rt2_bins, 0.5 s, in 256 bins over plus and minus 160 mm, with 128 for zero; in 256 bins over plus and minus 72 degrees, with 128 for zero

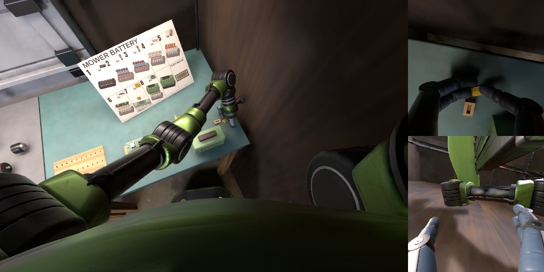R 0 -228 1157, -13 -2 99, -99 3 -13, 126, tips 0 -75 146, 12 74 147, -12 74 147. L 481 -164 860, 0 0 -100, -94 -34 0, 6, tips 0 13 128, 12 -6 129, -12 -13 131. Base. Head -7 68. Camera 87 -8 1677, 37 -4 -93, -12 -99 0

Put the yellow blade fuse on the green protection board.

0 128 128 128 128 128 128 0 128 128 128 128 128 128 128 128 128 128 128 137 128 128 128 255 128 128 128 128 128 128 128 128 128 128 128 128 128 128
